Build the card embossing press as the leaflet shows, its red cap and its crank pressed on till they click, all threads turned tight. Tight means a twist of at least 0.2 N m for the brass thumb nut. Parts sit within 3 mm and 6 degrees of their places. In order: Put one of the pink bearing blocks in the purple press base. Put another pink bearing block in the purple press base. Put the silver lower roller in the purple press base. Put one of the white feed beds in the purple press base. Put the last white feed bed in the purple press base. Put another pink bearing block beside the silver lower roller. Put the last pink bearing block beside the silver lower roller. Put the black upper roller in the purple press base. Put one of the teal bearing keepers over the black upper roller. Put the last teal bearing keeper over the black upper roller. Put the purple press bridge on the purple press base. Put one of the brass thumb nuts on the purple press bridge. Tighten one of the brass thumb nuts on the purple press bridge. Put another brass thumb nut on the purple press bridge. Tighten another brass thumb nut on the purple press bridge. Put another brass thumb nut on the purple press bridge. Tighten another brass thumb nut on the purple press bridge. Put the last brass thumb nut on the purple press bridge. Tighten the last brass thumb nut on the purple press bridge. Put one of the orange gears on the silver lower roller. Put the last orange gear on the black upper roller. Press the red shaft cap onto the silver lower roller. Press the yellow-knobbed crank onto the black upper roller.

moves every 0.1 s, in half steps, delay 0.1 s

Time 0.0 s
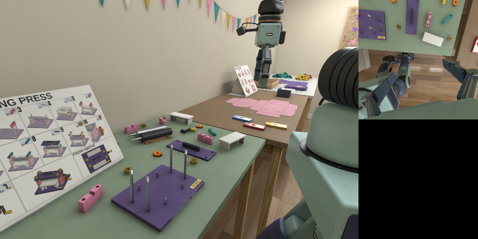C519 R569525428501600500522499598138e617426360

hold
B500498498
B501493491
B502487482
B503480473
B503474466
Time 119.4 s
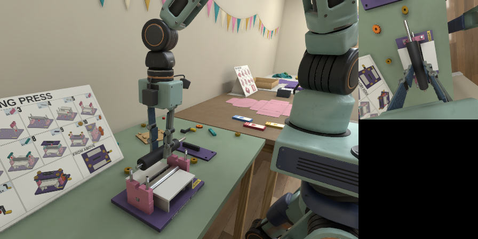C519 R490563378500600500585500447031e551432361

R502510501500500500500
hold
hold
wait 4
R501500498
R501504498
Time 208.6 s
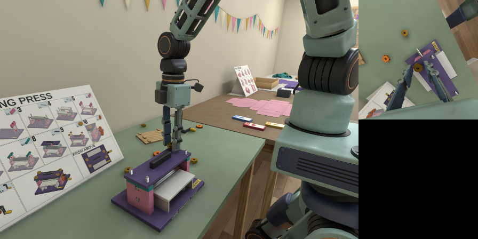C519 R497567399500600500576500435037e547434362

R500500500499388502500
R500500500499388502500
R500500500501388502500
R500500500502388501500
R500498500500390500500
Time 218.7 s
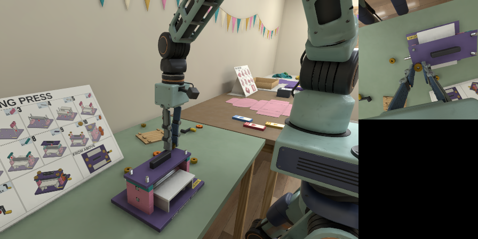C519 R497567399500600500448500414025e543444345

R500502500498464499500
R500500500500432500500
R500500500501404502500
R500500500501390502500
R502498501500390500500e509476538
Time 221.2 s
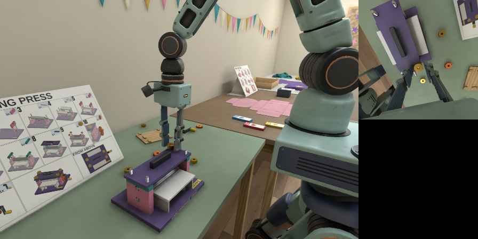C519 R497567399500600500416500554028e551429388

R500500500500550500500e500500481
R500500500500588500500
R500502500500602500500
R500502500498604499500
R500502500499606498500
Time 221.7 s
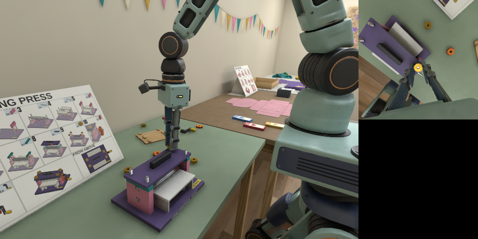C519 R497567399499600500465500594024e551429384

R500502500499604498500
R501502498498606499500e493506469
R501502498498606499500
R501502498498604499500
R500502500498606499500
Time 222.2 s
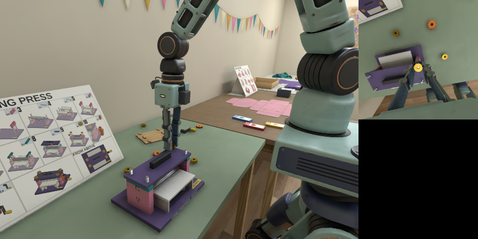C519 R497567399500600500559500581024e550430376

R500502500498606499500
R501502498498604499500
R501502498498606499500e490512464
R501502498498604499500
R501502498499606498500
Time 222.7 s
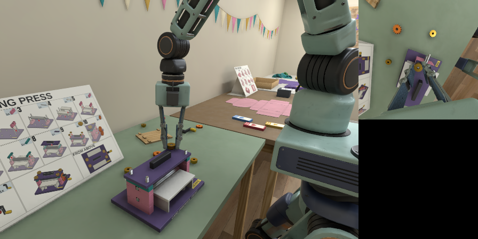C519 R497567399500600500600500496024e548432368

R501504498499606498500
R501504498499604498500
R501504498499606498500
R501504498499606498500e488524457
R500504500499606498500
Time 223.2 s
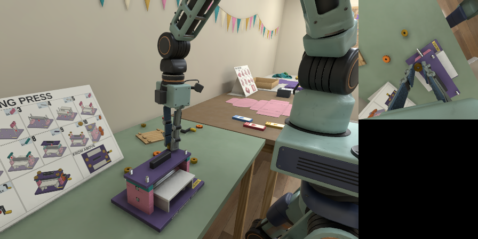C519 R497567399500600500551500414024e546436358

R500504500499604498500
R500504500498600499500
R500504500498564499500
R500504500498524499500
hold
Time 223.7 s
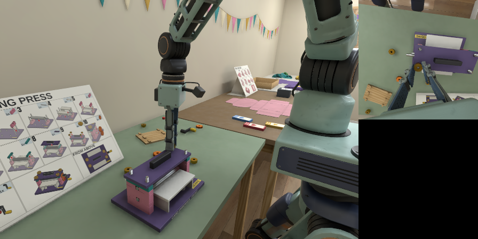C519 R497567399500600500479500402024e544441349

hold
R500504500500504500515
hold
hold
hold
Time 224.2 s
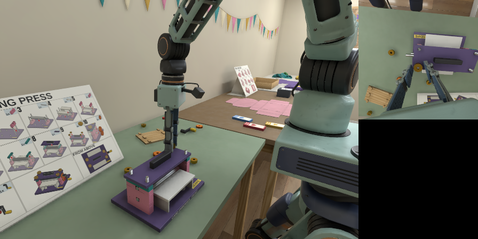C519 R496567399500600500477500403039e544442349

hold
hold
R500488500e504498495
R500476500498498499506e510494495
R491466501500492500500e513492500
R475464505501486498500
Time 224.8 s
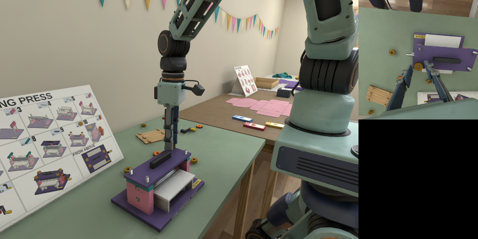C519 R497565399500600500478499403039e545441348

R456480507501476498500
R439502508500466500500
R433522507500462500500
R436530505500462500500
R441538503499462502500
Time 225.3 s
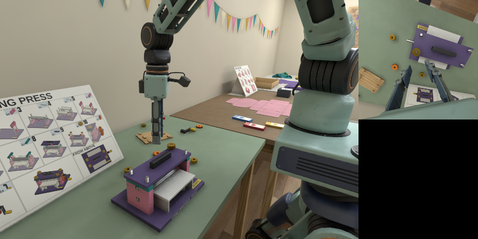C519 R484562401501600500502500400045e539444351

R443542501499460504500
R447546503499460504500
R451546504501464502500
R455544503501468502500
R462538501499472502500
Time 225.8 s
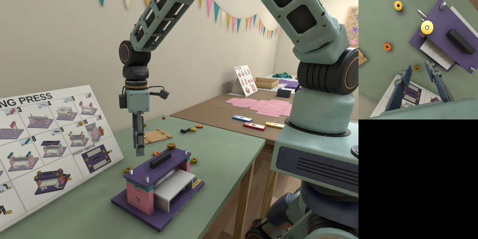C519 R469574402501600500537499407045e526454356

R472526502499478502500
R483516501499486502500
R491506501
hold
R500500500
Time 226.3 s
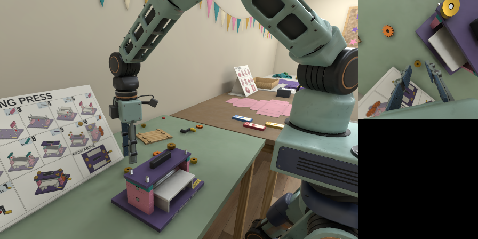C519 R463580402501600500553499415045e521460360

hold
hold
R498506499
R496516499
R494524500
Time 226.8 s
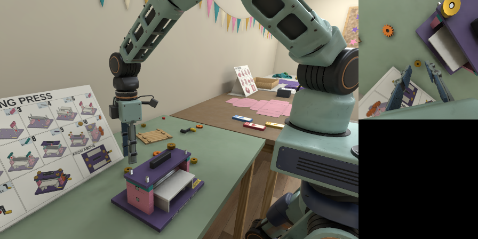C519 R463581402500600500553500415045e521460360

R491528501
R493536502
R496540501
R498534499
R500524500502498501460
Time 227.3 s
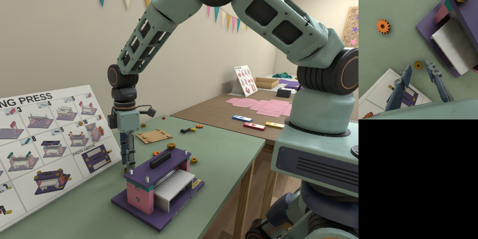C519 R461589402501600500553499415045e517466361

R500514500502498501460
R500506500500500500460
R500500500499500502466
hold
R500500500500500500500
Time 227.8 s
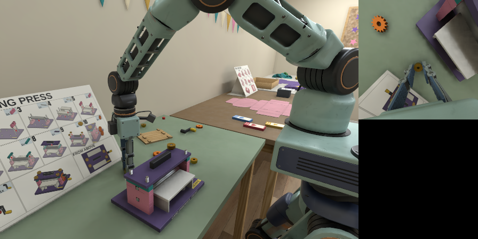C519 R461593402500600500553500415025e516467361

hold
hold
R499476502
R500454500500494500500e514476494
R502464499500456500500e513476504
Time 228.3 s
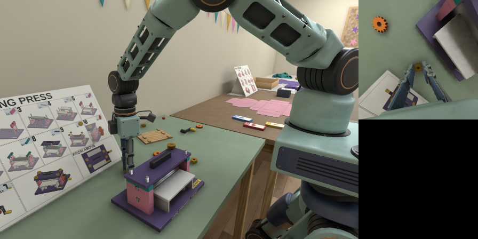C519 R461591402500600500553500415025e517466361

R500488500500416500500
R499500502500394500500
R500498500500394500500
R500498500499392502500
R500500500499394502500
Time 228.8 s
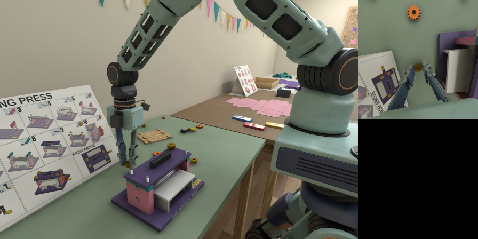C519 R461587402500600500596500471025e519460366

R500500500499394502500
R500498500502392501500
R500498500502392501500e504490528
R500500500500392500500
R500500500500394500500
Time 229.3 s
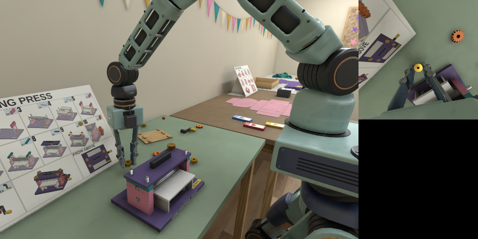C519 R461586402500600500575500566025e520456376

R499498502499394502500
R500498500499392502500
R500500500500394500500
R500500500500394500500
R500500500500394500500
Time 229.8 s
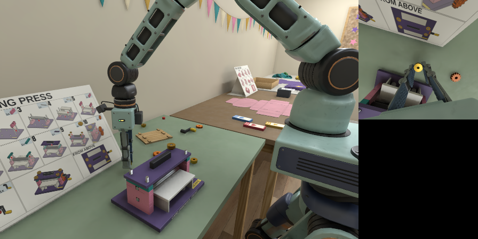C519 R461587402500600500485500599025e522454387

R500500500501392502500
R500500500501394502500e504498528
R500498500500394500500
R502500501500394500500
R501500502500392500500
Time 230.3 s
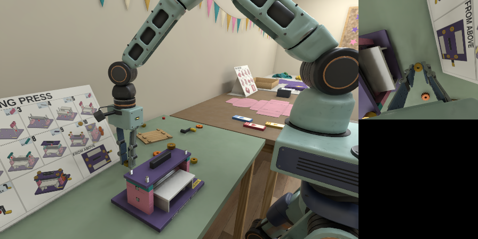C519 R461586402500600500409500541025e523454396

R500498500500400500500
R501490498500432500500
R502482494499466502500
R507468485500478500500
R510454474500472500500
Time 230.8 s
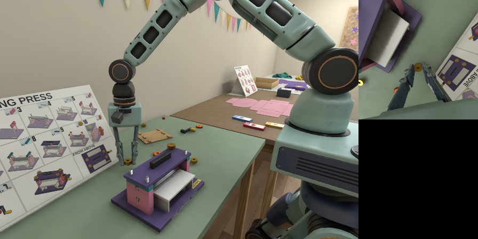C519 R461584402500600500405500469025e526452404

R512446466502466501500
R514444460500464500500
R517444457501462498500
R517446457501462498500
R519450451500462500500
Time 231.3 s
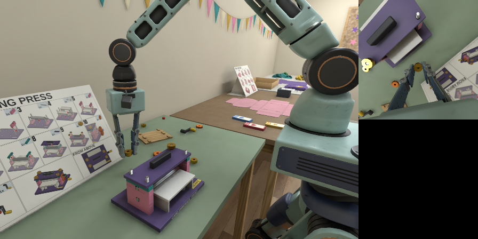C519 R464571393500600500418500443025e532445402

R518452449498462499500
R521460446499462498500
R522466442501462498500
R523472438500462500500
R523476438500462500500
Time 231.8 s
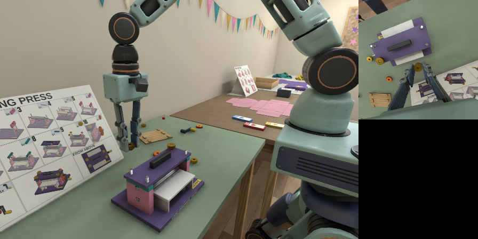C519 R469559378500600500443500417025e539438398

R523482440500464500500
R519488445500468500500
R514496460498478499500
R510502476498486499500
R504504489
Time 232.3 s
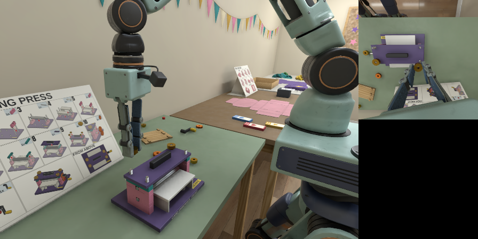C519 R475555364500600500471500404025e541435394

R501502496500498500500
hold
hold
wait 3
R498508501
R493516502
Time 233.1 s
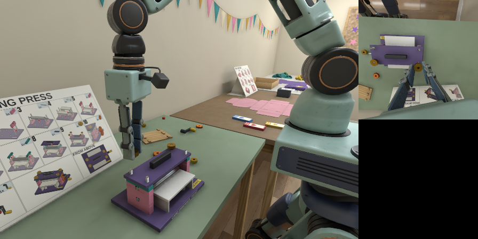C519 R475555362500600500473500404025e541436394

R489522501
R489524503e483512495
R491526503
R496524501
R500522500
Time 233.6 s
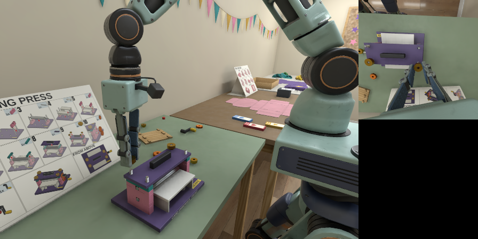C519 R473562363500600500473500404025e536439394

R500518500
R500510500
hold
hold
hold
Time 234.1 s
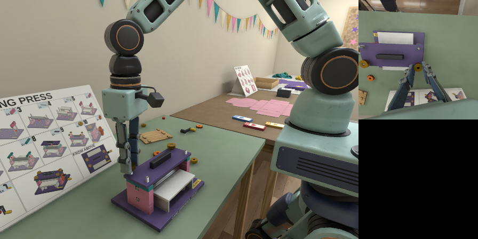C519 R473565363500600500473500404025e535440393

R500506500
R500512500
R500514500
R500510500
R498506499
hold
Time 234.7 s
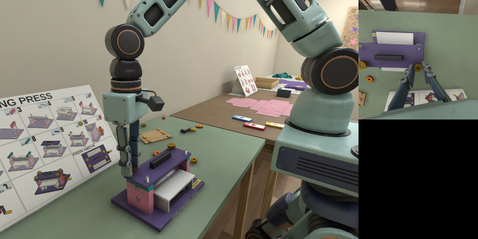C519 R473567363500600500473500404024e534441393

hold
R498506499500546500500
R498506499500592500500
R498506499500612500500
R498506499498612499500
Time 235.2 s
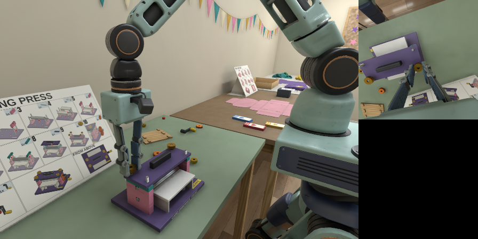C519 R473567363500600500436500423024e535440390

R498506499498612499500
R499506498500612500500
R499506498500612500500
R499506498498612499500e506498460
R499506498498614499500
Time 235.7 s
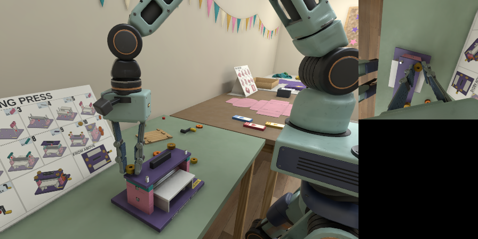C519 R473567363500600500401500515024e536438382

R499506498500614500500
R497506497500614500500
R497506497498614499500
R497506497498614499500
R497506497498614499500
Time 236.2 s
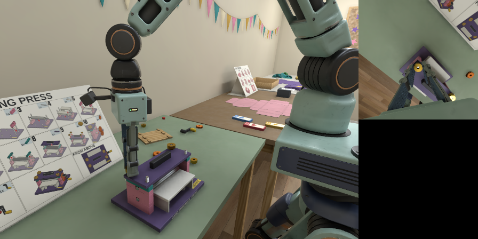C519 R473567363500600500464500593024e538438372

R497506497498612499500
R497506497499612498500
R497506497499612498500
R499506498500614500500e505508457
R499506498500612500500
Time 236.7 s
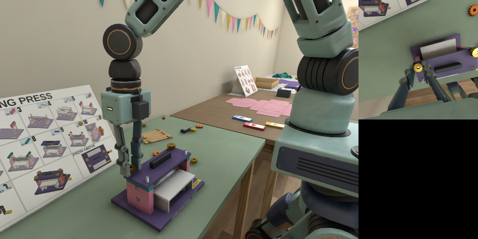C519 R473567363500600500562500578024e539439364

R499506498500612500500
R499506498500612500500
R499506498499614498500
R499506498499614498500
R499506498499614498500e503518455
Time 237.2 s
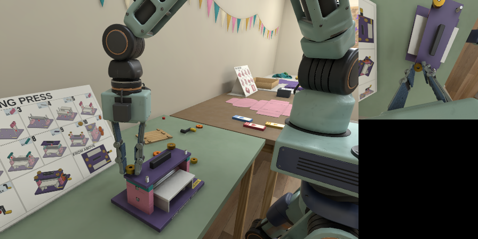C519 R473567363500600500599500486024e541441354

R499506498501612498500
R499506498501612498500
R501506498499612498500
R501506498499614498500
R501506498499614498500
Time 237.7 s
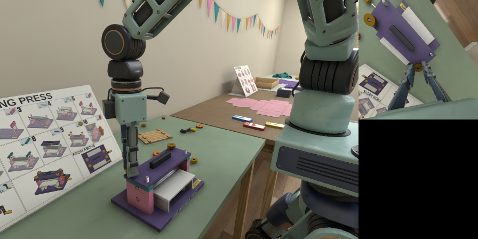C519 R473567363500600500539500408024e542445344

R501506496499606498500
R501506496499568498500
R501506496498526499500
hold
hold
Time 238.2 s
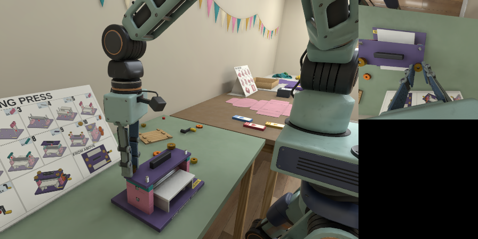C519 R473567363499600500479500402024e543449337

R499506496500484500513
R501506496500464500500
R501506498498434499500
R499500502500406500500e495484530
R499498502499392502500
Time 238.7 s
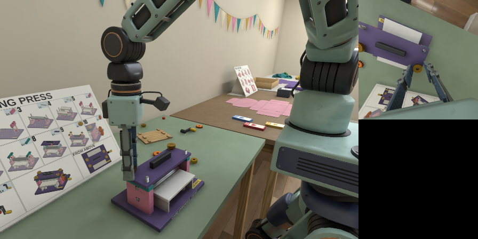C519 R473568363500600500515500401037e543448340

R501498498499390502500
R500498500500388500500
R500498500500388500500
R500500500499390502500
R500498500499390502500
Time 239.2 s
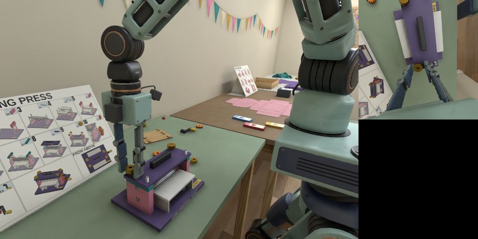C519 R473567363500600500593500463037e541443350

R500498500500392500500
R500500500502392501500e496492528
R500500500499388502500
R500498500500392500500
R499498502500390500500
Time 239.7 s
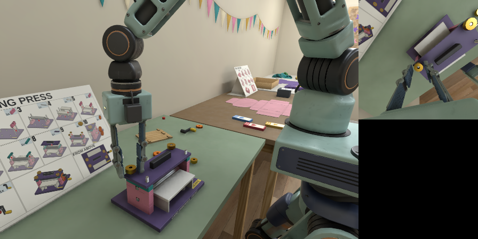C519 R473567363500600500580500560037e540440359

R500500500500390500500
R500500500499390502500
R499500502499390502500
R500500500500388500500
R500500500502388501500e494498525
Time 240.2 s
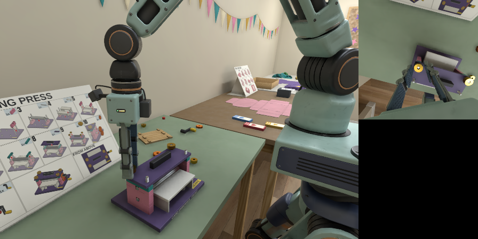C519 R473567363500600500490500599037e539438369

R500498500502390501500
R500498500500392500500
R499500502500390500500
R499500502500388500500
R500500500500390500500
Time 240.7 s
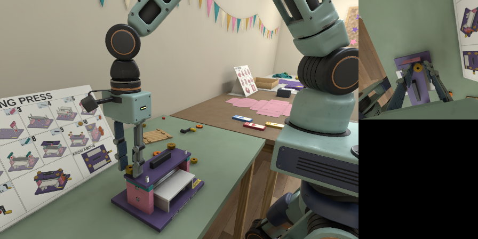C519 R473567363500600500405500532037e537438379

R500500500500392500500
R500500500500392500500
R500498500499400502463e499504525
R500500500499442502500
R500500500500494500500
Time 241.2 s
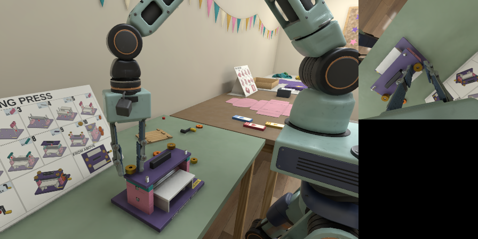C519 R473567363500600500413500450032e536439386

R500500500500548500500
R500500500500586500500
R500500500500602500500
R498500499498604499500
R498500499498606499500
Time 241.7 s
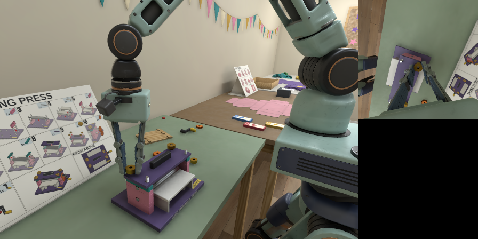C519 R473567363500600500400500508024e537438382

R498500499498604499500
R498500499498602499500
R498500499499606498500
R498500499499604498500
R498500499498606499500e505502464
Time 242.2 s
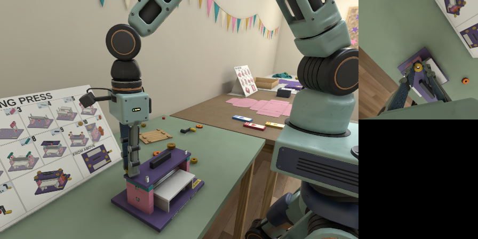C519 R473567363500600500450500587024e538438374

R498500499498604499500
R498500499498604499500
R498500499498604499500
R498500499500606500500
R498502499500606500500
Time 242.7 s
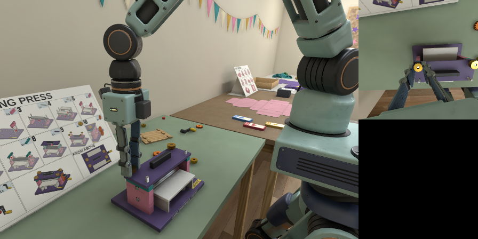C519 R473567363500600500544500590024e540438365

R498502501498602499500
R498502501498604499500
R498502501500604500500
R498502499501604498500e504512459
R498502499501604498500
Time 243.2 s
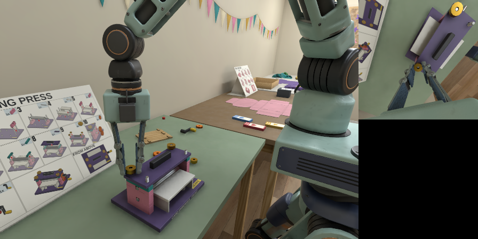C519 R473567363500600500599500515024e541440357

R500502500501604498500
R499502502501604498500
R499502502499606498500
R500502500499604498500
R500502500501604498500e502522459
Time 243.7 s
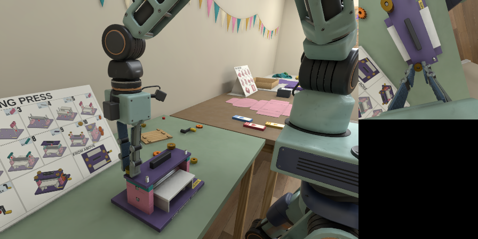C519 R473567363500600500567500426024e542443348

R500502500501604498500
R500504500499602498500
R500504500499598498500
R500502500501562498500
hold
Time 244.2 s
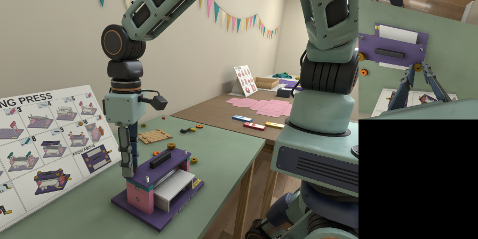C519 R473567363500600500480500402024e543449337

hold
R500502500500500500500
hold
R500502500500496500513
R500502500500484500500
R500502500500466500500
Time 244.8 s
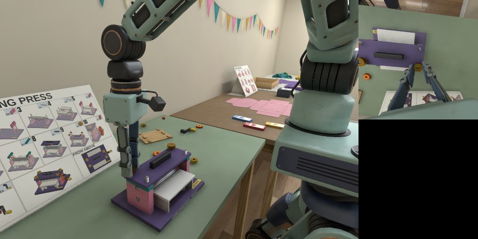C519 R473567363500600500481500402030e543449337

R500500500500434500500
R500498500499404502500e498482529
R500498500499392502500
R500500500500390500500
R500500500500388500500
